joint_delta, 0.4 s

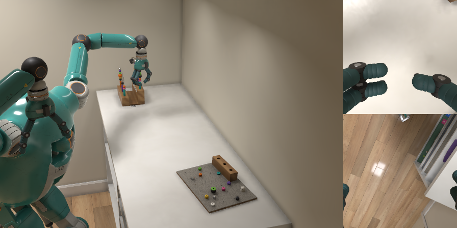R joints 170 100 -91 121 140 -116 4, 278 -284 1166, -1 0 -100, 47 88 0, 126, tips 0 -75 146, 12 74 147, -12 74 147. L joints 86 142 -79 91 -61 85 38, 230 668 999, -1 1 -100, 41 91 0, 27, tips 0 22 129, 12 -22 131, -12 -22 131. Torso joints 394. Base. Camera 973 -1198 1772, -27 86 -43, 95 30 0

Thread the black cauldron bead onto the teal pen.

R500500500501500501500500 L492444571620485475601501t500501500i500500500m500500500 B500500500
